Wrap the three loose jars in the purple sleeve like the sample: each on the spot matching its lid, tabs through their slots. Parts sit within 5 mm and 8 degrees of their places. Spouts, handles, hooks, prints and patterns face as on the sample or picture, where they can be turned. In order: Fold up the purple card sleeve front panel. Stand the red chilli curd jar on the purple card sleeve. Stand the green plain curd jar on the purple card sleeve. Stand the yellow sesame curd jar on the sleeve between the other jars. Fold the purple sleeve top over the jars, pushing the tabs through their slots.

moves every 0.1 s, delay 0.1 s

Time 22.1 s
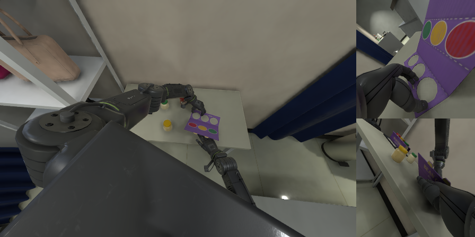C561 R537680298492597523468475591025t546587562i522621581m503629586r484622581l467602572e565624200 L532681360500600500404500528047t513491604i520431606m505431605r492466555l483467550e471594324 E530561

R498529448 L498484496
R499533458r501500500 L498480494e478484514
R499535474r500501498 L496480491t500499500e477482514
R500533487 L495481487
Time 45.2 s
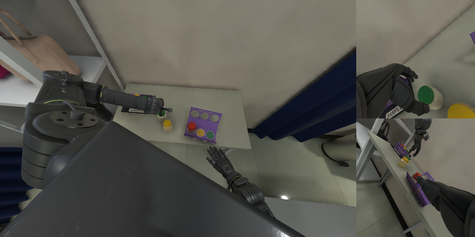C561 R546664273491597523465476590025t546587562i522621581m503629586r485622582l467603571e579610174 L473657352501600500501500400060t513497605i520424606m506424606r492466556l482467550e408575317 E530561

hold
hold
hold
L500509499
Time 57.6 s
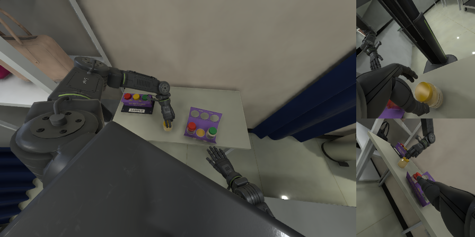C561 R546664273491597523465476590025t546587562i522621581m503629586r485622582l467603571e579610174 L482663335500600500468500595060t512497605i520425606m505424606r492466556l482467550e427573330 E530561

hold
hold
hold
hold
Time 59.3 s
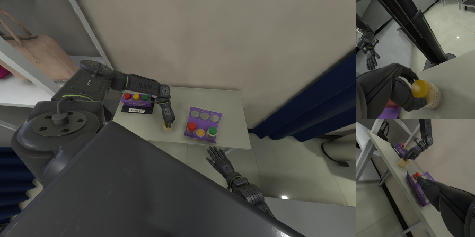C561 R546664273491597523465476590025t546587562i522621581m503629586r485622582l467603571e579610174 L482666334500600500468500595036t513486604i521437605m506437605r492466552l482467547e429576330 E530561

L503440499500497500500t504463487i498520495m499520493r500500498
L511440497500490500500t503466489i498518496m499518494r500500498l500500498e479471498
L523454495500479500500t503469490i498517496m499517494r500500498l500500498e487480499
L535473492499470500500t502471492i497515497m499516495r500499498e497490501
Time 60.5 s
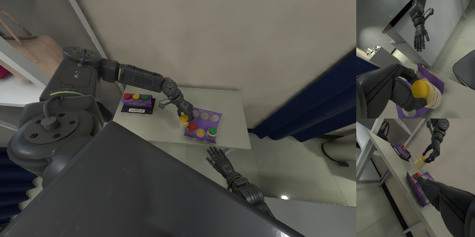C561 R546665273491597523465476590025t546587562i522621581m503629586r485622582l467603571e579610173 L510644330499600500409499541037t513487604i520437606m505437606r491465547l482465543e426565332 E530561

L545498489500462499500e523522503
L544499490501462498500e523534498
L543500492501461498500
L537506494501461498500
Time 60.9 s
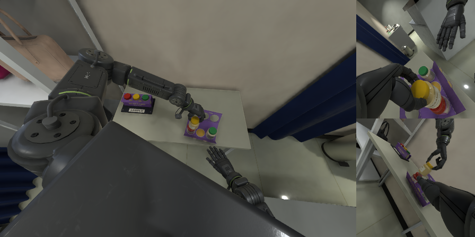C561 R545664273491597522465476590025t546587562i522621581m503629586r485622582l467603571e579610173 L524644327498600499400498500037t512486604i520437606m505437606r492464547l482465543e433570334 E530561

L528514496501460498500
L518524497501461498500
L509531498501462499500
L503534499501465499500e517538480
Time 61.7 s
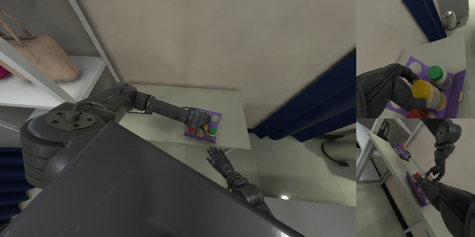C561 R545665273491597523465476590025t546587562i522621581m503629586r485622582l467603571e579610174 L535659325500600499430499429037t512486604i520437606m505437606r492464547l482465543e446595324 E530561

hold
L499503499
hold
hold
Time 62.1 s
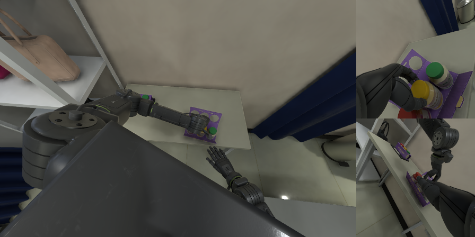C561 R545665273491597523465476590025t546587562i522621581m503629586r485622582l467603571e579610174 L535663325500600500441500420037t513487604i520437606m505437606r492464547l482465543e448599321 E530561

Lt502470491i498516496m499516495
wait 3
L499499500
hold
hold
L498505499
L498510499
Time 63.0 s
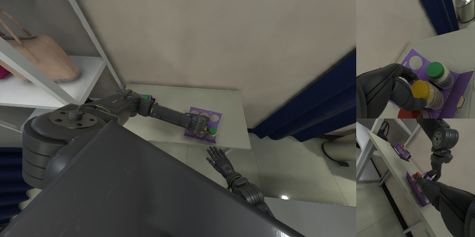C561 R545665273491597523465476590025t546587562i522621581m503629586r485622582l467603571e579610174 L535663325500600500441500420037t512487604i520437606m504437606r492464547l482465543e448599321 E530561

L498510499
hold
hold
hold
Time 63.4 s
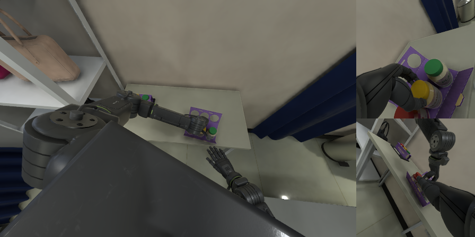C561 R545665273491597523465476590025t546587562i522621581m503629586r485622582l467603571e579610174 L534666326500600500441500419037t512487604i520437606m504437606r492464547l482465543e448600320 E530561

R493511506500499500500 Lt501477494i499512497m501512496
R486523514500498500500 Lt500492499i499504499m500504499
R479535522500497500500 Lt500501500i500499500m500499500
R475541526500496500500 L500497500t500501500i500498500m499499500
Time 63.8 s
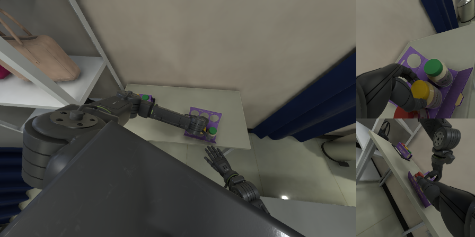C561 R543669276491597522464476590025t546587562i522621581m503629586r485622582l467603571e577611176 L534666326500600500441500419038t512488604i520437605m505437606r492464547l482465543e448600321 E530561

R475541526 L499484500t500501500i500498500m500498500
R476538524500497500500 L500469502500501500500t500502500i500498500m500498500
R480532519500497500500 L503459515497506501500t500505500i500495500m500495500r500501501l500501501e496476518
R484526515 L508459530494512501500t501508500i500490500m500490500r500502503l501502502e498467524
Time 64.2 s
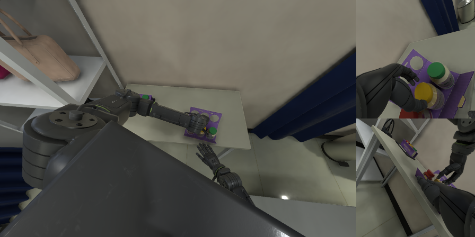C561 R535682284490597522461476589025t546587562i522621581m503629586r485622582l467603571e572619187 L535661326500600500440500420043t512490604i520434605m504434606r492464547l482465543e448599321 E530561

R490516510 L512471546491517501500t501508500m501490500r500501505l500501504e502464525
L515484556489520501500t500504500m501493499r500501504l500501503e509466523
L515493557489520500500
L514496553490519500500r500500502l500500501
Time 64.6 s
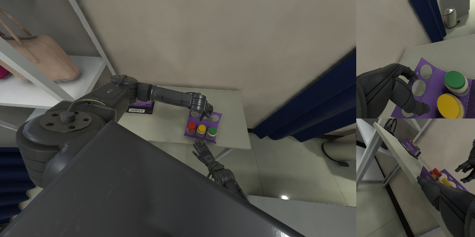C561 R532688287490597522459476588025t546587562i522621581m503629586r485622582l467603571e569621193 L538652340497599490426491433060t513497605i520425605m505424606r492466552l482467546e448589329 E530561

L512496545492516499500r500500502l500500501
L510497535493512499500l500500501
L507498522496508499500r500500502l500500501
L503498511r500500502l501500501
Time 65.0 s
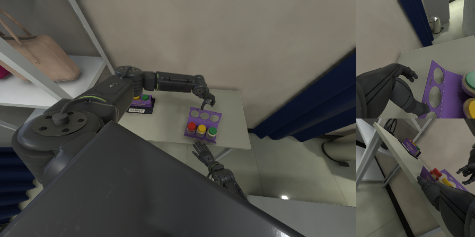C561 R532688287490597522459476588025t546587562i522621581m503629586r485622582l467603571e569622193 L542651354495598481416485448060t512497605i520425605m505424605r492466554l482467547e455582333 E530561

Ll501500501
Ll500500501
Ll500500501
Ll500500501
Lt504498501i500497500
Lt526483500i500487497m500491501r500501504l500500501
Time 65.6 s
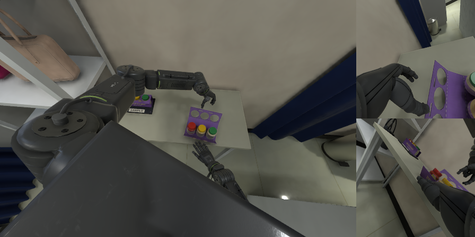C561 R532688287490597522459476588025t546587562i522621581m503629586r485622582l467603571e569622193 L543651356495598480415485450060t512497605i520425605m505424605r492466555l482467549e457582333 E530561

Lt545462489i501470489m499474498r499492529l500501512
Lt544442473i502466483m499462492r494457545l494483534
Lt518434461i501472483m498462484r494420528l486446532
Lt492447465m499472483r495419499l484434513
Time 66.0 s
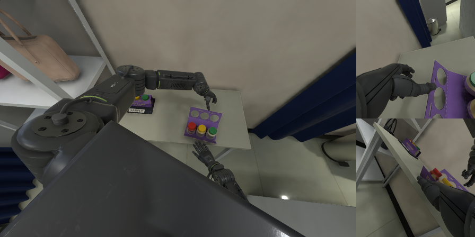C561 R532688287490597522459476588025t546587562i522621581m503629586r485622582l467603571e569622193 L543651356495598480415485450054t555466597i521398597m505400604r491460584l482468563e457582333 E530561

Lt483469480i500492493l487445490
Lt489490495i499499500m500495495l495476487
Lt496504504i495518514m499516511r500502502
Lt495517510i492546523m499557516r502541518l501513508
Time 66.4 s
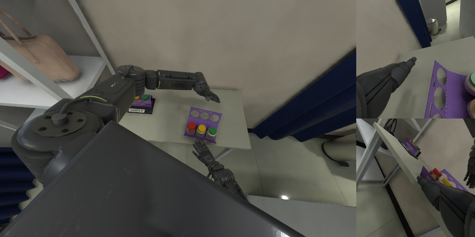C561 R532688287490597522459476588025t546587562i522621581m503629586r485622582l467603571e569622193 L543651356495598480415485450024t550414563i522383585m504373588r486380584l466400575e457582333 E530561

Lt487529510i493567518m501583491r505577502l509549510
Lt476537503i498559506m502570466r506577470l515566486
Lt475534495i500536498m504537459r504547458l513552470
Li501515497m502509477r501514470l509522466
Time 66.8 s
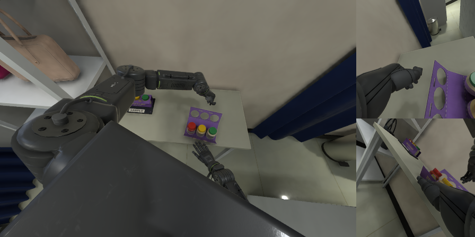C561 R532688287490597522459476588025t546587562i522621581m503629586r485622582l467603571e569622193 L543651356495598480415485450000t537439574i513444608m503454586r490452589l472445585e457582333 E530561

Lt492510497i501507498m500502494r501502490
Lt497503499i501504499m500501497r500501495
L500504499t499501499i500502499r500500496l500500498
R500498501 L500512498t499501499
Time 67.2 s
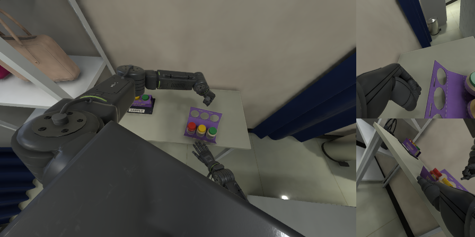C561 R532688287490597522459476588025t546587562i522621581m503629586r485622582l467603571e569622193 L543651356495598480415485450000t520461569i515459605m505463564r492467559l481467551e457582333 E530561

R500497503 L501519498t499501499
R501496504 L501524498i500499501
R501496505 L500520496t499500500
R501496504 L498512490500502500500
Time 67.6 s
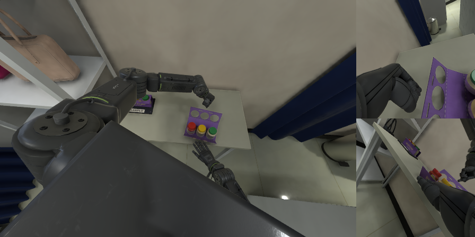C561 R532687288490597522459476588025t546587562i522621581m503629586r485622582l467603571e569622194 L543656356495598480415485450000t519463568i515461604m505464562r491466556l481467550e458584332 E530561

R501496504 L495499483501503499500
R501495504 L493489476503503497500
R501495505 L490482467505503495500e471495502
R501494506 L487481457508504493500i500501500
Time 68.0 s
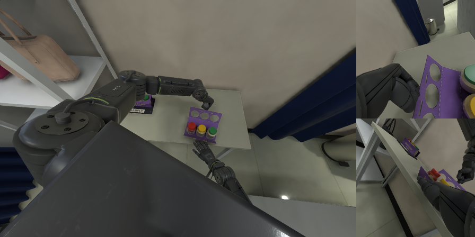C561 R532686290490597522459476588025t546587562i522621581m503629586r485622582l467603571e569622195 L542658352495598481413486452000t518463568i515459605m505464562r491466556l481467550e456585331 E530561

R501494506r500501499 L484485448510505490500
R502494507 L482491441512506487500
R502495507 L482499440513506485500
R502495507r499502498 L483508442513506483500
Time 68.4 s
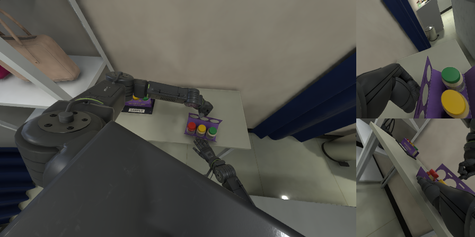C561 R533684292490597521459476588025t546587562i522621581m503629586r486621583l467603571e570622196 L538653337504600492410500456000t518463568i514459605m505464562r491466556l481467550e443587329 E530561

R502496507r499501498 L485515450513505483500
R502497506 L488520462512505484500
R501498505r499501498 L491520474510504486500
L494518484508504489500
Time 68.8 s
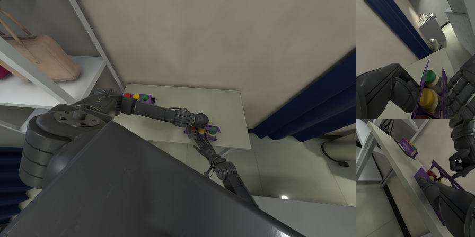C561 R534683294490597522459476588025t546587562i522621581m503629586r486620584l467603571e571622198 L533657321522597506410522463000t518463568i514459605m505464562r491466556l481467550e431597318 E530561

Rr498502496 L497514490
hold
Rr498503495 L499504497501500498500
Rr498503495 L499501499501500499500i500501500
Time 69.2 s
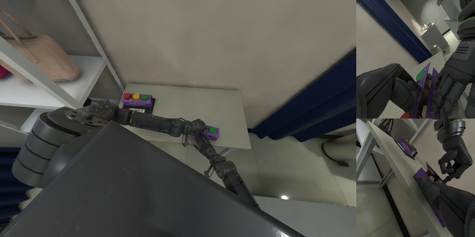C561 R534683295490597522459476588025t546587562i522621581m503629586r486620584l467603571e571622199 L532662318531594511411533468000t518463568i515460605m505464562r491466556l481467550e427603311 E530561

Rr497503494
Rr497503494
R500499500r497504493
R500498500r497504492 L500501499
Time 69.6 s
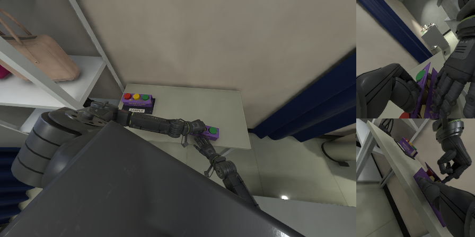C561 R534683295490597522459476588025t546587562i522621581m503629586r486620584l467603571e571622199 L532662317532594512412534468000t518463568i514460605m505464562r491466556l481467550e427603310 E530561

R500496500r498505491 L500502498
Rr498504491 L499503497
Rr499502494 L499503497
Rr499502496 L499504497
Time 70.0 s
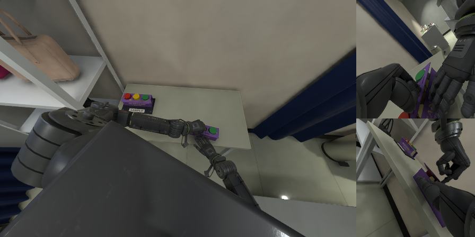C561 R534682295490597522459476588025t546587562i522621581m503629586r484624577l467603571e571622199 L532662317532594512412534468000t518463568i514460605m505464562r491466556l481467550e427604310 E530561

hold
Rr499501499 L500503498
R501499500r499501500 Li500502499
Rr499501501
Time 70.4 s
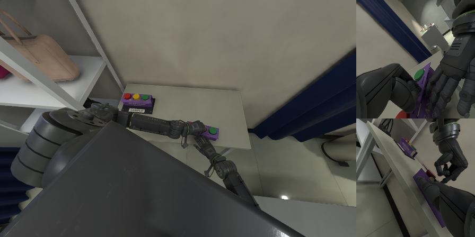C561 R534682295490597522459476588025t546587562i522621581m503629586r484624575l467603571e571622199 L532663317532594512412534468000t518463568i514459605m505464562r491466556l481467550e427604309 E530561

R501499501r499500502
Rr499500502 Li500501500
R500500502 Li499500500
R500500502r499499501 Li500501500
